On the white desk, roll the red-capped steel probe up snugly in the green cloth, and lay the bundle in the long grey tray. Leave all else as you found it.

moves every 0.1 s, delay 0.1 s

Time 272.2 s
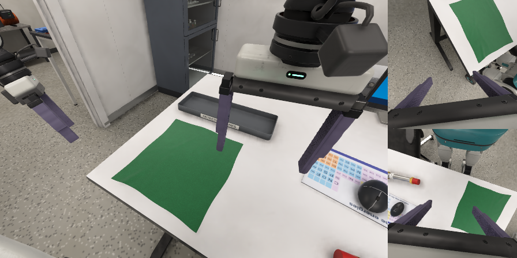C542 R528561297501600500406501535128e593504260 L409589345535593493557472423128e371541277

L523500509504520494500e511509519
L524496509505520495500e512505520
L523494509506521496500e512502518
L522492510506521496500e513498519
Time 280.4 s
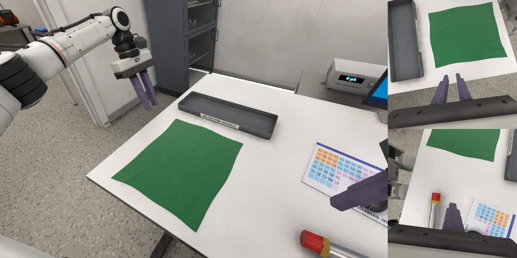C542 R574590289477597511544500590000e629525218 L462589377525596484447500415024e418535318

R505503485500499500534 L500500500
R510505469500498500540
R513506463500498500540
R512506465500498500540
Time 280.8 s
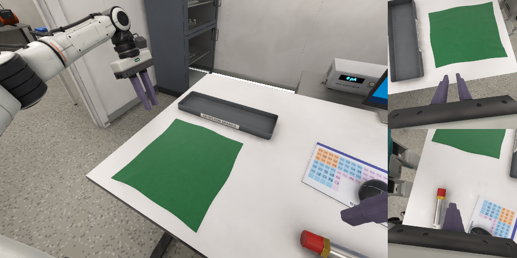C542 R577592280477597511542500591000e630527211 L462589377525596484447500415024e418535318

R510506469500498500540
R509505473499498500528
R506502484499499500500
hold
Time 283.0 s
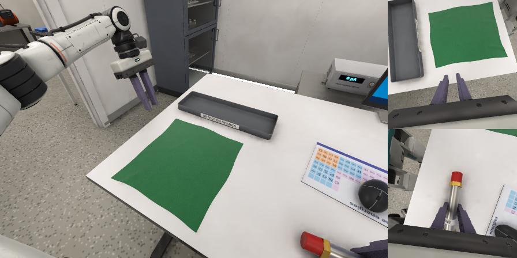C542 R581608266476597510541500591030e631536193 L462589377525596484447500415024e418535318

R493467508
R484464518e501482526
R474468529500501500500
R468477537500502500500
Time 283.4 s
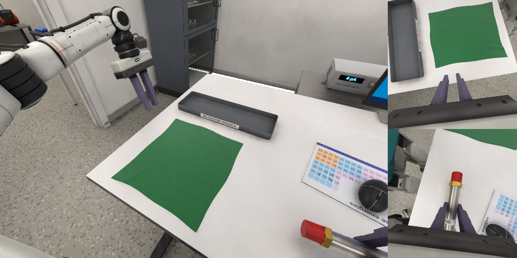C542 R577597271476597511541500591030e631532199 L462589377525596485447500415024e418535318

R464487540500502501500
R463494541501502501500
R463497542501502501500e481486553
R463498541501502501500
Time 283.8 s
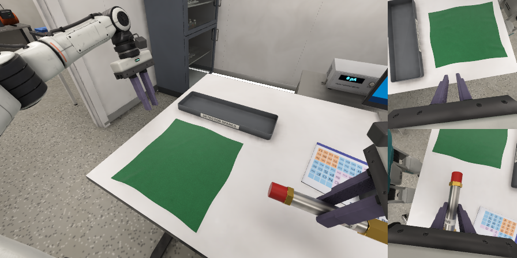C542 R562590287477597511544500590030e627524223 L462589377525596485447500415024e418535318

R462499541501503500500
R461500540501503500500
R461499539501502501500
R460499538501502501500
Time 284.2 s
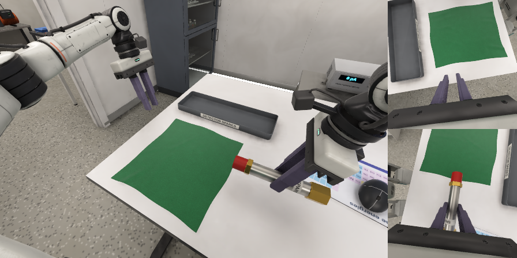C542 R545590305478597511547501588030e615520246 L462589377525596485447500415024e418535318

R459500537501502500500e461497537
R457500535501502500500e459496533
R456500534501503501500
R455501532
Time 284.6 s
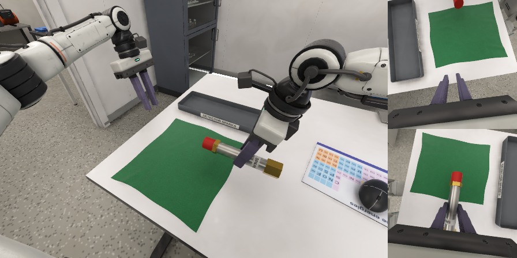C542 R527590321478597512549501587030e598519263 L462589377525596484447500415024e418535318

R455503531501502500500
R455506530
R456509528
R466517522
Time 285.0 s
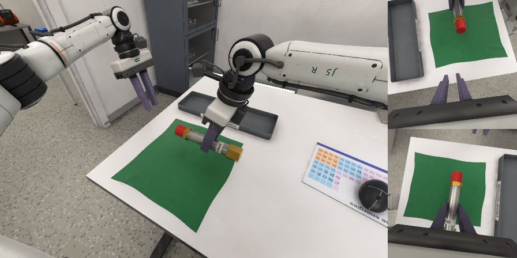C542 R507592334479597512552501585030e576522275 L462589377525596485447500415024e418535318

R479523516
R491516509
hold
R502500501
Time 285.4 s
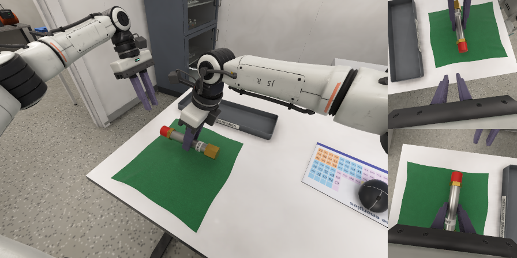C542 R495599341478597513552501585030e562528278 L462589377525596484447500415024e418535318

hold
hold
hold
R502509499
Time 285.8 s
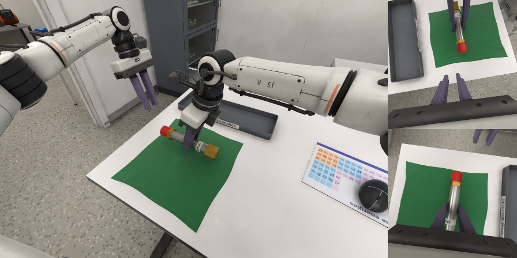C542 R496600341478597513552500585030e563528278 L462589377525596484447500415024e418535318

R503519499
R502520499
R501514500501499500520
R500507500
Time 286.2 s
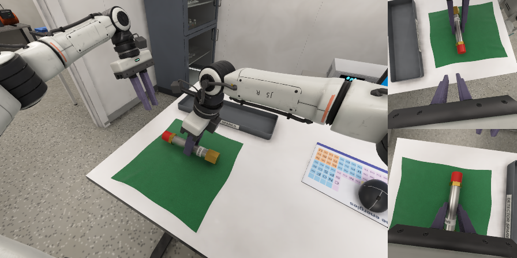C542 R497606341478597513552500585030e564531279 L462589377525596484447500415024e418535318

hold
hold
R500497500 L502501500
R502480501 L515506498
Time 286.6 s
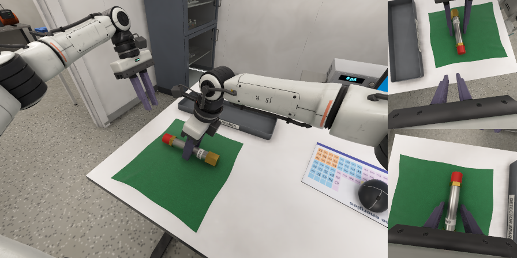C542 R497608341478597514551499586050e564532279 L462589377525596484447500415024e418535318

R507464502500500501496 L529510497
R520468507 L536512497500499500500
R533482512500500501481 L537512497500498500500
R540496515500500501500 L536514497500498500500
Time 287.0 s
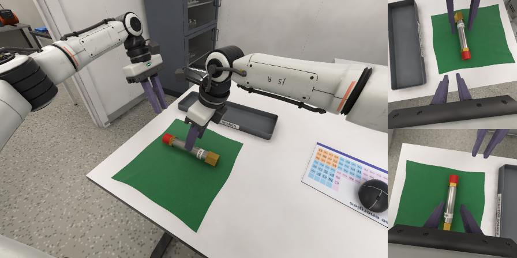C542 R501596343477596514551499586050e567527278 L472592376525596485448500415024e423537319

R543506516501500501474 L534515497500498500500
R543513516501500501500 L530519497500498500500
R540517515 L524522498500498500500
R529522511 L516521499e508507500
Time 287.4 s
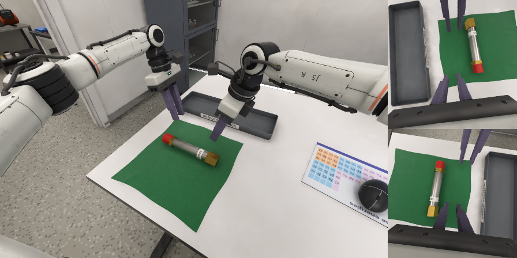C542 R519598349475596515551500586024e576530276 L487599374525596485450499413024e431540321

R518525507500500500500 L508519499e502504499
R509521503 L502515500e500505499
R503516501 L501511500
R500508500 L501505500
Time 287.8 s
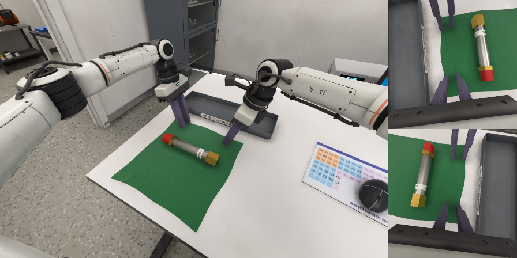C542 R528607353475596515551500586024e579536275 L492608374525596485451499413024e434543321

hold
L499504500500500500500
hold
hold
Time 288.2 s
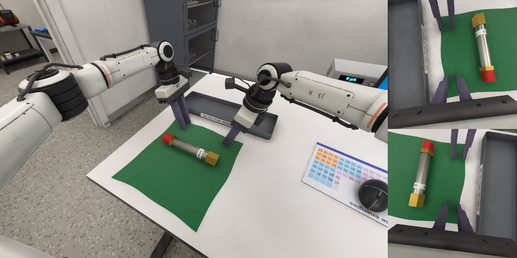C542 R528608353475596515551499586024e579536276 L492608374526596486452500413024e433544321

R498505497499500500494 L498504498499500500494
R497504495499500500490 L497503495499500500490
R496504493499500500490 L495503493
R497504494500500500492 L496503494500500501491
